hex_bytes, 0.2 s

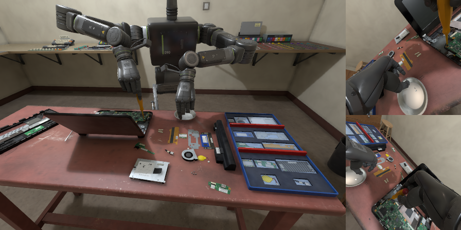R -140 261 558, 10 99 2, 30 -1 -96, 7, tips 15 31 124, 15 61 126, 7 45 63, -10 43 56, -22 41 51. L 28 355 560, 0 100 0, 19 0 98, 9, tips 15 -30 125, 15 -64 126, 6 -43 75, -10 -40 66, -21 -39 60. Base. Camera 399, -1 54 84, 100 2 0

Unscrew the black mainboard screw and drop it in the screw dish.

8128207F984D8294CCFFF800800800800800800800800800800800800800800800800800800800800800E73800800800800800800800800800800800800800800800800800800
